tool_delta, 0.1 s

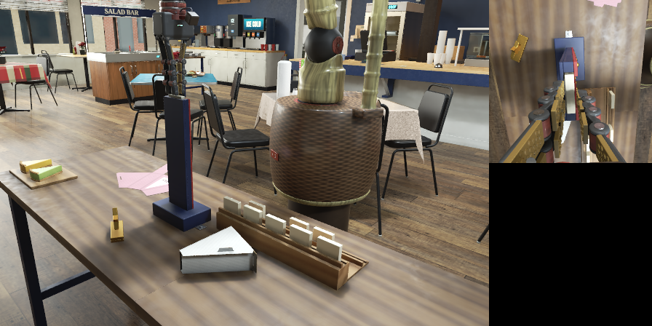R -176 131 999, 0 100 0, 70 0 71, 15. Base. Camera 511, 0 32 95, 100 -1 0

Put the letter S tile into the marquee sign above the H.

R500500500500500500511 B500500500
